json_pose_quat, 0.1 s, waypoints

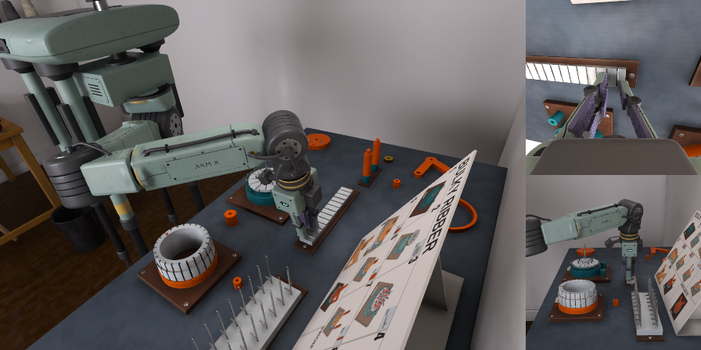R 717 -21 42, 0 20 -98, -1 -98 -20, 18. Base. Camera 983 -438 516, -55 62 -55, 79 60 -11
{"arm": {"position": [0.717, -0.021, 0.042], "rotation": [0.101, -0.995, 0.004, 0.001], "gripper": 0.018}, "base": [0.000, 0.000, 0.000]}

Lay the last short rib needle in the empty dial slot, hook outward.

{"arm": {"position": [0.717, -0.019, 0.042], "rotation": [0.068, -0.998, 0.003, -0.003]}, "base": [0.001, 0.000, 0.001]}
